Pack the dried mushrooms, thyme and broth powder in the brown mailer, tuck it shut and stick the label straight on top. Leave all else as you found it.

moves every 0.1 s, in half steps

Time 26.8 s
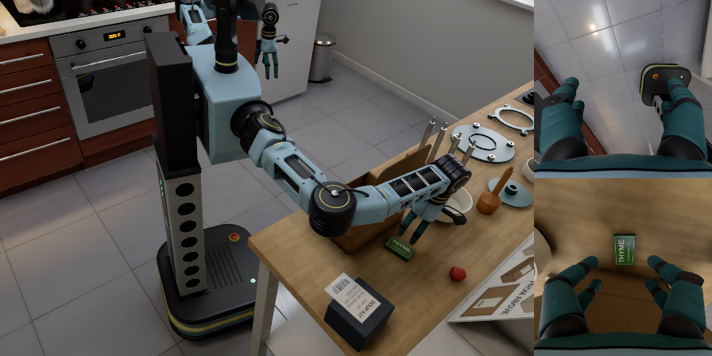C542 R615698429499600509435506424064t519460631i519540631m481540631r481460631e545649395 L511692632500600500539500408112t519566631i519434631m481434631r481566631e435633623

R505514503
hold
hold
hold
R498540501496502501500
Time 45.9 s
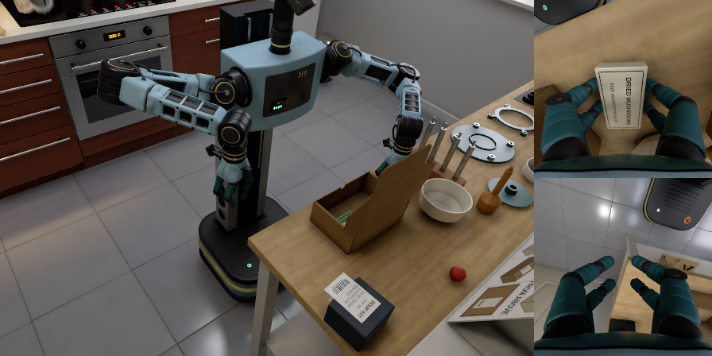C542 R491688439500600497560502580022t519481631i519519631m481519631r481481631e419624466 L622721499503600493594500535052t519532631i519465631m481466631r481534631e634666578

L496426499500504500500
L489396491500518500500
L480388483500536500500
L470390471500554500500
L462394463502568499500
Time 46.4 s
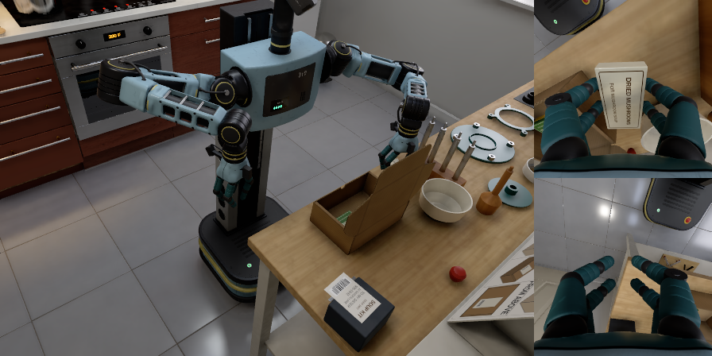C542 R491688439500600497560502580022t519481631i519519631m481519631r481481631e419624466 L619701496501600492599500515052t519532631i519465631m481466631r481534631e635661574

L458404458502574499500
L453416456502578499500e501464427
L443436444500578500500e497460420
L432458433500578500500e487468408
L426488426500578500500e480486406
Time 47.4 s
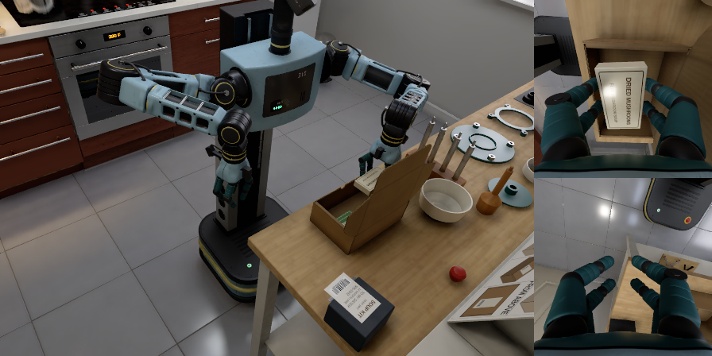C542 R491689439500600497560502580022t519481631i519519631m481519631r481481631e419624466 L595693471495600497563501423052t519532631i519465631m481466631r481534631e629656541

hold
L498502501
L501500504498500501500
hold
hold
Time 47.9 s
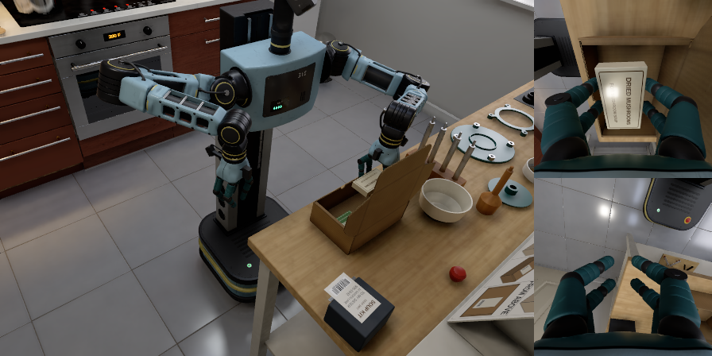C542 R491688439500600497560502580022t519481631i519519631m481519631r481481631e419624466 L595693470495600496562500421052t519532631i519465631m481466631r481534631e629656540

hold
L499500502
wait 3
L513518494
L523536487
L525562486
L518578490
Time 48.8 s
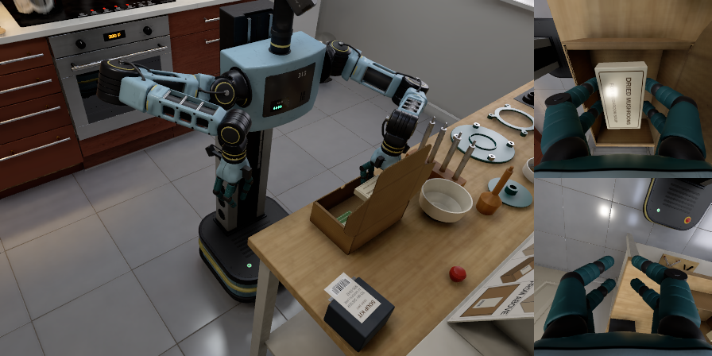C542 R491688439500600497560502580022t519481631i519519631m481519631r481481631e419624466 L597700468495600496562500421052t519532631i519465631m481466631r481534631e628658540

L509588495498498501500
L504590499
L501580502
L499564504
L499550504
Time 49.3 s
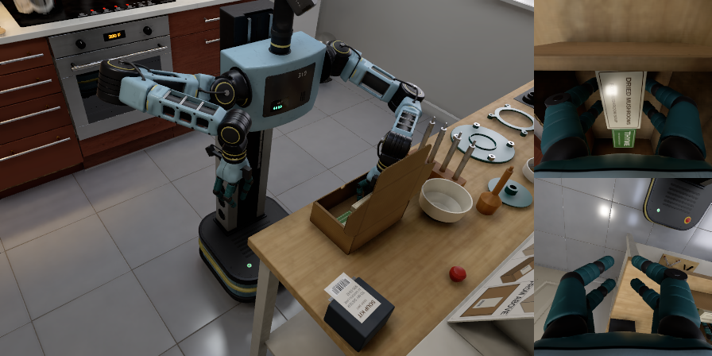C542 R491688439500600497560502580022t519481631i519519631m481519631r481481631e419624466 L598716468494600496562500422052t519532631i519465631m481466631r481534631e628665542

L499538504500500500500t500491498i500516497m500514497r500486497
L501524502t500497500i500505500m500505500r500495500
Lt500501500i500499500m500499500r500501500
Lt500503500i500497500m500497500r500503500
Lt500505500i500495500m500495500r500505500
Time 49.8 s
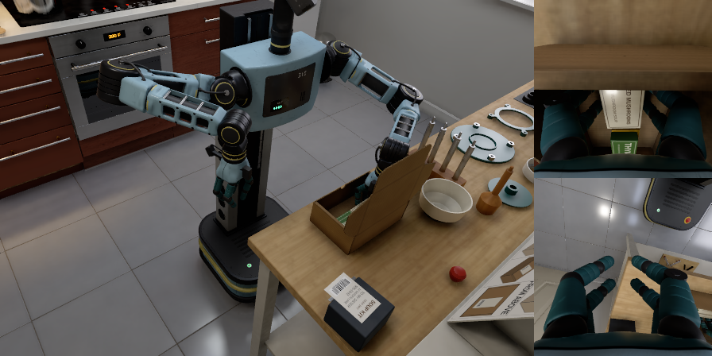C542 R491688439500600497560502580022t519481631i519519631m481519631r481481631e419624466 L598720468494600496562500422057t519535631i519462631m481463631r481537631e627667542

Lt500508500i500493500m500493500r500507500
Li500496500m500495500r500505500
Lt500503500i500499500
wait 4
L501498502
hold
hold
R501498502
R505498496501498496500e498514494
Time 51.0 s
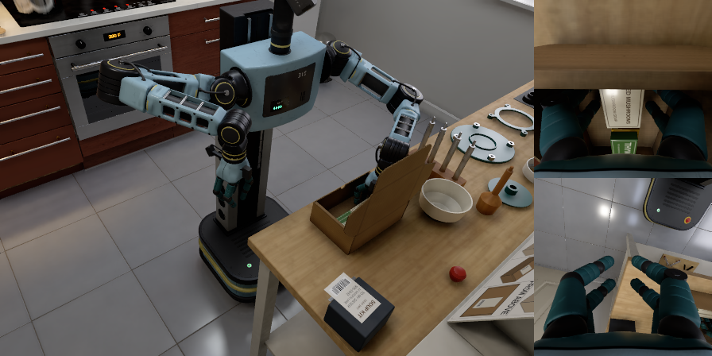C542 R491688439500600497560502580022t519481631i519519631m481519631r481481631e419624466 L598720468494600496562500422068t519542631i519458631m481458631r481542631e627667542

R516494489503494489500e496532487
R531492478506486479500e496560474
R547488469510478472500e502582460
R566488461513468467500e516600443
R588484459514456462500
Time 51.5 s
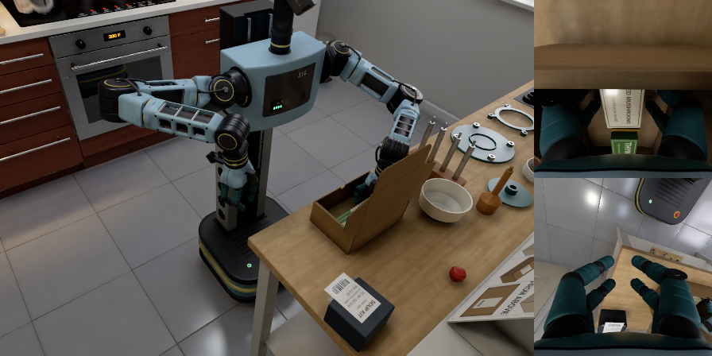C542 R498687434514599503550490586022t519481631i519519631m481519631r481481631e419636461 L598720468494600496562500422068t519542631i519458631m481458631r481542631e627667542

R610480465512442463500e569604410 Le499500498
R632472473507430467500e599586399
R650462484498418473500e630560396
R658450496490412482500e654520399
R655442510483408493500e666482412
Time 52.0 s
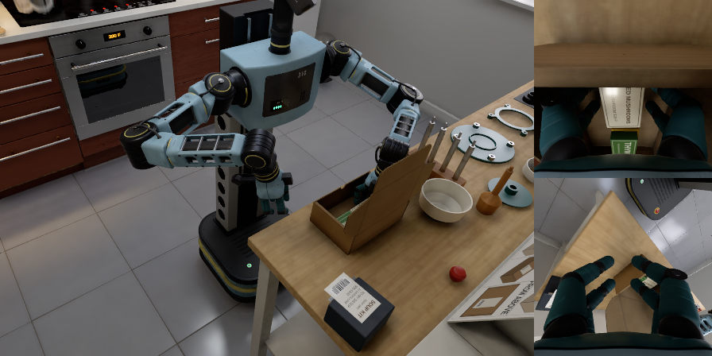C542 R524681429529593520500479598022t519481631i519519631m481519631r481481631e439652441 L598720468494600496562500422068t519542631i519458631m481458631r481542631e627667542

R646436519473412502500e668450435 Le498506499
R626432523467418508500e656428457
R606432525464430513500e638414479
R582438521467442514500e618414496
R560448518471458513500e590426506
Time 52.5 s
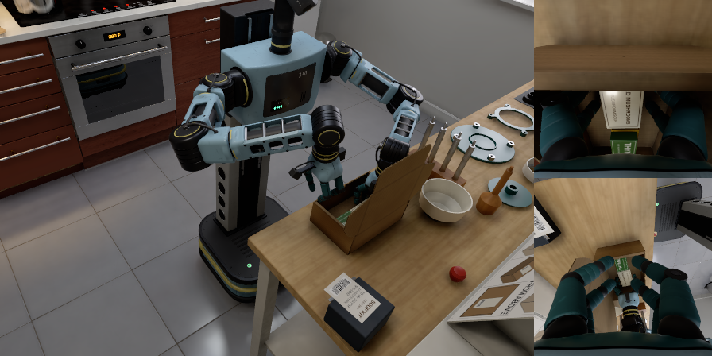C542 R549668432513598514448494585022t519481631i519519631m481519631r481481631e470639432 L598720468494600496562500422068t519542631i519458631m481458631r481542631e627668542

R539462511478472509500e561446509
R521476506485484507500
R507488504
hold
hold
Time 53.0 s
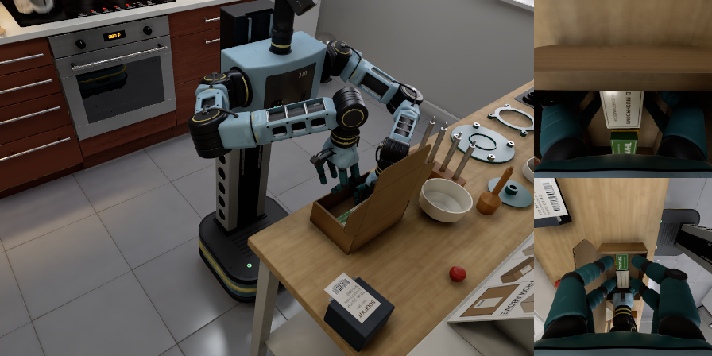C542 R554663433506600505437500578022t519481631i519519631m481519631r481481631e478632433 L598720468494600496562500422068t519542631i519458631m481458631r481542631e627668542

R503500497 L501492502
R522500470499502498500 L499458502
R545500441 L498416501
R561500417 L498384501
R563500412499502498500 L494374508t500494500i500505500m500506500r500494500
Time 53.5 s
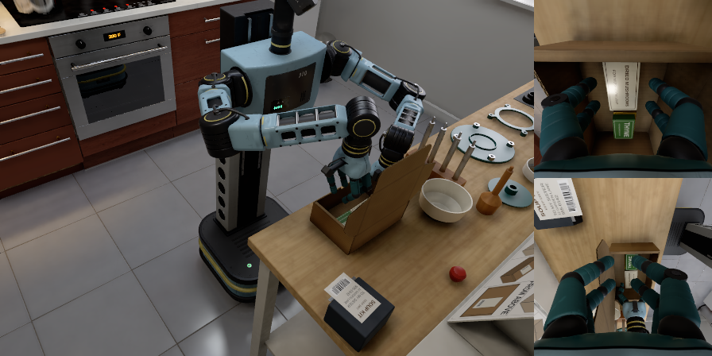C542 R562664423506600506438499578022t519481631i519519631m481519631r481481631e484632434 L598707468494600495562500422067t519541631i519458631m481458631r481542631e628664542

R547500436 L472384540t500488500i500511500m500512500r500488500
L453396573t500488500i500512500m500512500r500488500e520456525
L452400596t500488500i500512500m500512500r500488500e528444544
L469394599t500488500i500512500m500512500r500488500e531422553
Re504506501 L513388578t500495500i500506500m500506500r500494500e526418557
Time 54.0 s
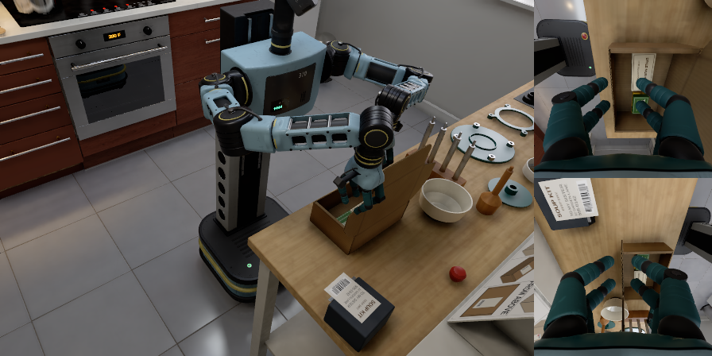C542 R566664417507600506438500579022t519481631i519519631m481519631r481481631e492632435 L592685482495600494562498422033t519523631i519474632m481475631r481525631e632653547

Re502498501 L556384548503500503500t500496499i500508498m500508498r500493498e519414555
L593390512t500497500i500505500m500505500r500495500e508422541
L614404484t500496500i500506499m500506499r500494499e499426525
L625426456501500502500t500492498i500512497m500512497r500488497
L629450436498500501500t500498499i500503499m500503499r500497499
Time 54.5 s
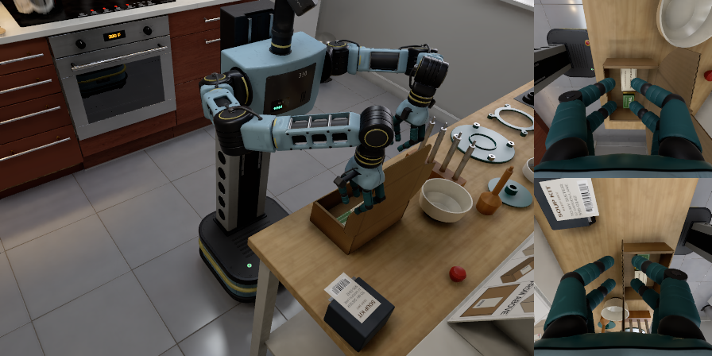C542 R566664417507600505438500579022t519481631i519519631m481519631r481481631e492631436 L612666482493600495562501422015t519516630i519485630m481485629r481515629e634637555

L630472419t500501501i500499501m500498501r500502501
L623488415
L587498436t500502501
L546500465
L516500489i500499500
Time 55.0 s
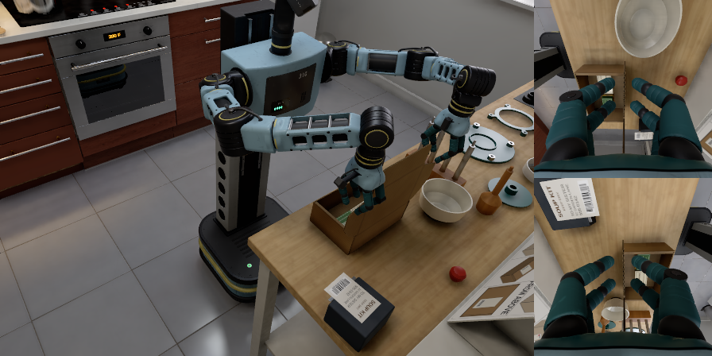C542 R566664417507600505438500579022t519481631i519519631m481519631r481481631e492631436 L631663468492600495562501422021t519519631i519482631m481482631r481519631e629634544

hold
hold
hold
hold
hold
hold
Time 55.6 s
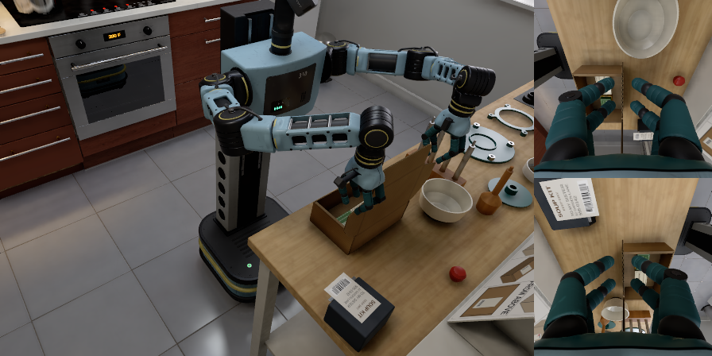C542 R566664417507600505438500579022t519481631i519519631m481519631r481481631e492631436 L631664468493600495562500422022t519519631i519481631m481481631r481519631e629634544

R496498501 L496498501
hold
hold
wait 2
R501524502500498500500t500505500i500495500m500495500r500504500 L496524501t500495500i500505500m500505500r500496500
R505548503 L494550500
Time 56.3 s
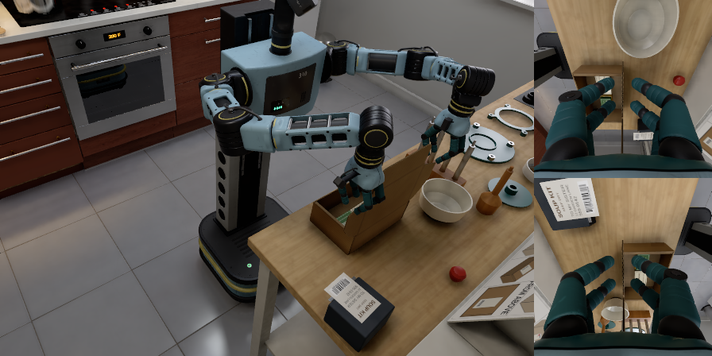C542 R566664417507600505438500579020t519482631i519518631m481518631r481482631e492632435 L631664468493600494562500422020t519518631i519482631m481482631r481518631e629634543

R506564505t500505500i500495500m500495500r500504500 L494564500t500495500i500505500m500505500r500495500
R506558505t500505500i500495500m500495500r500504500 L493560498t500495500i500505500m500505500r500496500
R501540504t500505500i500495500m500495500r500504500 L496540499500498500500t500495500i500505500m500505500r500496500
R497520505500502500500t500505500i500495500m500495500r500504500 L494520502500496500500t500495500i500505500m500505500r500496500
R495506506500506500500t500505500i500495500m500495500r500504500 L495506506500492500500t500495500i500505500m500505500r500496500
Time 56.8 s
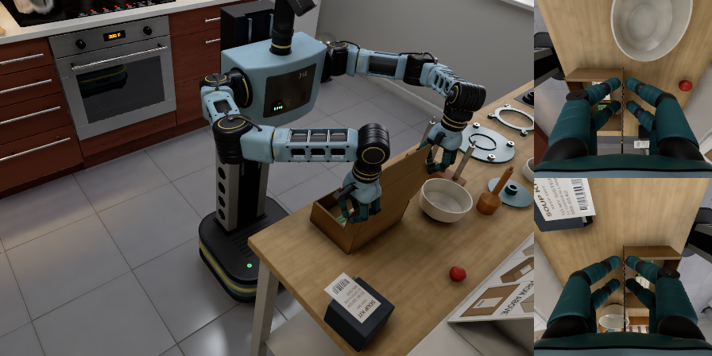C542 R567674417507600505438500578004t519490631i519511631m481510631r481488631e491636434 L630675468493600495563500422004t519510631i519490631m481490631r481512631e631639545

R494500508500514500500t500505500i500495500m500495500r500504500 L493500506500486500500t500495500i500505500m500505500r500496500
R491500513500534500500t500501500i500495500m500499500r500504500 L489500512500468500500t500500499i500505500m500505500r500496500
R487500521500554500500i500500499r500504501 L482500516500448500500t500501500i500500499m500500499r500495501
R487500527500568500500t500500499i500501499m500500499r500504500 L477500520500432500500t500495498i500506497m500506497r500496498
R489500533500574500500t500506497i500493497m500492497r500504498 L472500519500424500500t500485494i500516492m500518491r500485492
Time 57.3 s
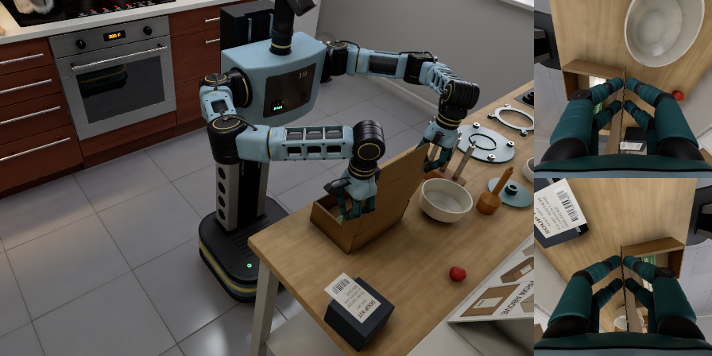C542 R566675420508600503460500592001t519491632i519508631m481510632r481493631e487636433 L628675470495600493580500440000t519510632i519493631m481491631r481507632e632639548

R491500534500576500500t500514493i500481491m500480490r500515491 L469500516500422500500t500478489i500526484m500529483r500476485
R494500535502578499500t500521489i500472484m500470482r500524484 L466498512500422500500t500477487i500529481m500532479r500474483
R498498536502578499500t500523488i500471482m500469480r500527482 L465498508500422500500
R502498535502578499500i500472482 L464498507500422500500
R507498536500578500500 L465498502498422501500m500530480
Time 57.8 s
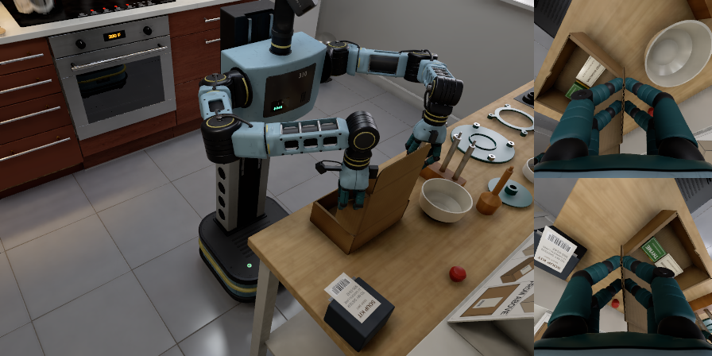C542 R565675427509600499513500599000t519492631i519505630m481507631r481494630e485635433 L622675472500600492600499491000t519507631i519495630m481493631r481506630e633639550

R510498534500578500500i500472481e514484504 L464498498499422502500e493486490
R514498531500578500500 L465498494499422502500e493486483
R516498531502578499500 L466498491501422502500
R519498528501578498500 L467498487500424500500
R521498527499578498500 L470500484500424500500
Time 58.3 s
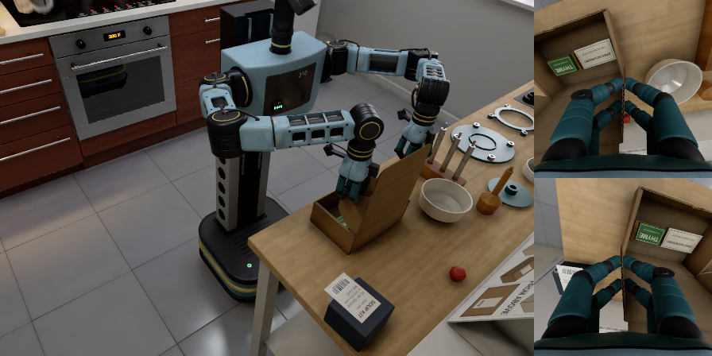C542 R567675433507600495563500577000t519492631i519505630m481507631r481494630e488632434 L615675471504600492589500545000t519507631i519494630m481494631r481507630e632637547

R524498524499576498500 L471498481500424500500
R523498522500572500500t500517492i500478487m500477487r500521488 L473498481498426501500t500484492i500522487m500523487r500479488
R519498515500552500500t500506497i500492496m500492496r500508496 L481498487498446501500t500494497i500508496m500508496r500492496
R509496510500530500500t500499500i500501500m500501500r500499500 L488498493t500501500i500499500m500499500r500501500
R504496505499512498500t500497500i500503500m500503500r500497500 L493496498500488500500t500503500i500497500m500497500r500503500
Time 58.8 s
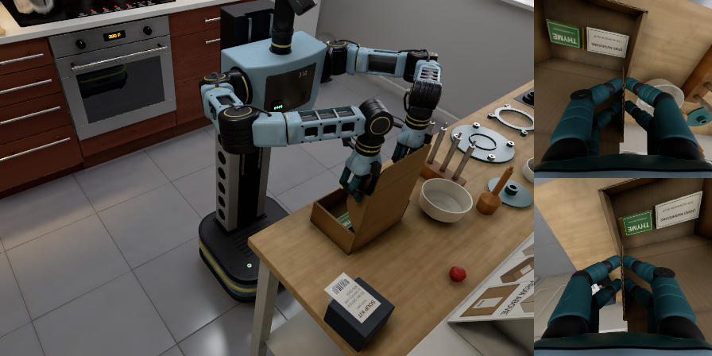C542 R572675436503600492590500543000t519491631i519506631m481508631r481492631e494630436 L611675468507600495562500579000t519509631i519493631m481493631r481508631e629635542

Rt500496500i500505500m500505500r500496500 Lt500504500i500495500m500495500r500505500
R499496502499502498500t500492499i500510500m500509500r500491500 L498496501500498500500t500508499i500490500m500490499r500509499
R499492502500502500500t500495499i500507500m500505500r500493500 L498492501500498500500t500506499i500493500m500494500r500507500
R497470505t500497499r500497500 L497470503t500509499i500491500m500492500r500508500
R496446507500500500500 L493444504499500498500t500507499r500504500e491470497
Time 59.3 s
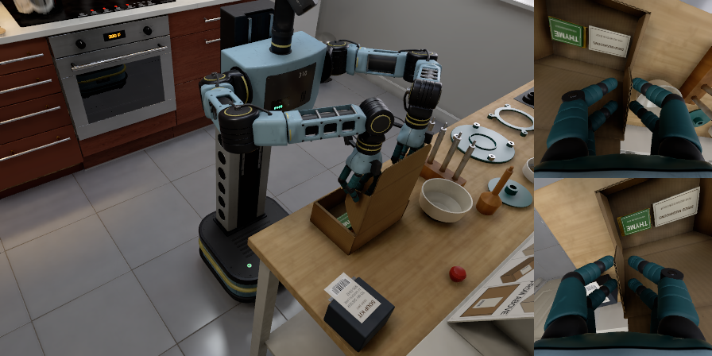C542 R572673436504600492591500541017t519482631i519515631m481515631r481484631e494630436 L611673467507600495560500580019t519520631i519484631m481484631r481518631e629635542

R485438513499488498500t500502499 L490428509499510498500e488452502
R470446517499474498500 L487426512501524496500m500498500r500501500e485440505
R454468522499454498500t500502500 L486432515502544493500t500498500e484442509
R441486526499438498500t500502501 L486440517503560491500t500496501e486452508
R434500530499430498500 L484444515505570488500e484454511
